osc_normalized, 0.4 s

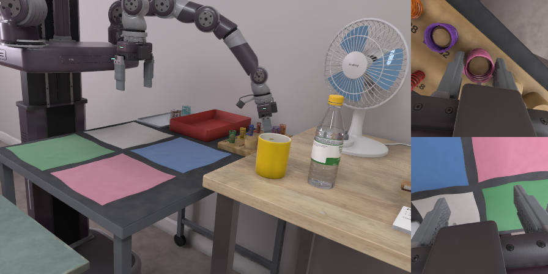R 350 -12 245, 0 0 -100, 0 -100 0, 94. L 562 470 52, 23 13 -96, 49 -87 0, 44. Base. Camera 1158 -701 421, -58 76 -30, 78 62 7

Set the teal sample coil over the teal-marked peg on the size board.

[0.000, 0.000, 0.000, 0.000, 0.000, 0.000, -1.00, 0.002, 0.003, 0.058, 0.000, 0.000, 0.000, 0.07, 0.000, 0.000, 0.000]
